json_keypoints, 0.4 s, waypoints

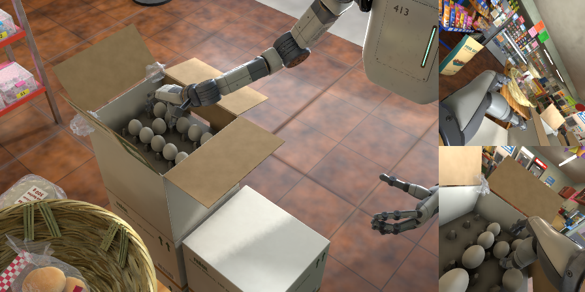R 371 -568 899, 14 -33 -93, 9 -94 34, 68, tips 15 5 125, 23 89 126, 7 88 126, -10 41 64, -21 39 59. L 322 120 1033, 41 -91 0, -91 -41 3, 96, tips 15 12 123, 21 -106 124, 4 -106 125, -13 -107 122, -28 -104 102. Camera 1055 349 1924, -49 -49 -72, -68 73 -3
{"right": {"points": [355.1, -528.3, 1011.0, 367.7, -526.6, 883.8, 375.2, -609.1, 913.9], "thumb": [15.1, 5.4, 125.0], "index": [23.5, 88.8, 125.8], "middle": [6.8, 88.2, 125.8], "ring": [-10.1, 40.9, 64.1], "little": [-21.1, 38.8, 58.9]}, "left": {"points": [272.8, 229.0, 1032.4, 269.7, 95.8, 1035.0, 375.2, 143.8, 1031.0], "thumb": [15.1, 12.0, 123.1], "index": [21.1, -105.6, 124.2], "middle": [4.0, -106.2, 125.3], "ring": [-12.6, -106.9, 121.5], "little": [-28.1, -104.4, 102.2]}}

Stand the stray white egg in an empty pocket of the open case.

{"right": {"points": [346.8, -515.9, 1089.4, 358.4, -508.1, 959.9, 367.1, -602.7, 994.5], "thumb": [15.2, -1.0, 124.9], "index": [23.5, 94.7, 125.7], "middle": [6.8, 95.4, 125.7], "ring": [-10.0, 39.8, 65.9], "little": [-20.9, 38.8, 59.5]}, "left": {"points": [272.5, 229.3, 1032.5, 269.5, 96.1, 1035.1, 375.0, 144.1, 1031.1]}}
